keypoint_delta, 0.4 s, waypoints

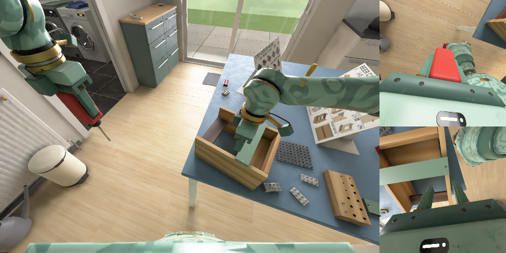R 173 403 269, 1 100 -2, -51 -1 -86, 45. L -273 255 272, 2 100 1, 96 -2 -26, 42. Base. Head 0 50. Camera 632, 0 77 64, 100 0 0

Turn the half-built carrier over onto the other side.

R477544497504500500497500504 L500499500491500502510500497 B500500500
